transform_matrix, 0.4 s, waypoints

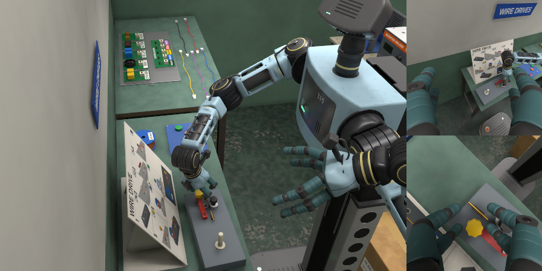R 426 -69 92, -28 -29 -92, -72 69 0, 38, tips 18 -27 131, 19 27 131, -19 27 131, -19 -27 131. L 328 332 510, 74 -44 -51, -45 -89 10, 112, tips 19 66 131, 19 -66 131, -19 -66 131, -19 66 131. Base. Camera 596 837 1056, -15 -77 -62, -98 18 1
right matrix: -0.635 -0.721 -0.277 0.426 -0.660 0.693 -0.290 -0.069 0.401 -0.001 -0.916 0.092; gripper: 0.038; thumb: 0.018 -0.027 0.131; index: 0.019 0.027 0.131; middle: -0.019 0.027 0.131; ring: -0.019 -0.027 0.131
left matrix: 0.496 -0.453 0.741 0.328 -0.158 -0.886 -0.436 0.332 0.854 0.099 -0.511 0.510; gripper: 0.112; thumb: 0.019 0.066 0.131; index: 0.019 -0.066 0.131; middle: -0.019 -0.066 0.131; ring: -0.019 0.066 0.131
base: 0.000 0.000 0.000

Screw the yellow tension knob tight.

right matrix: 0.234 -0.967 0.105 0.440 -0.883 -0.256 -0.394 -0.073 0.408 0.000 -0.913 0.092; middle: -0.019 0.026 0.131
left matrix: 0.495 -0.454 0.741 0.328 -0.160 -0.886 -0.436 0.332 0.854 0.097 -0.511 0.510
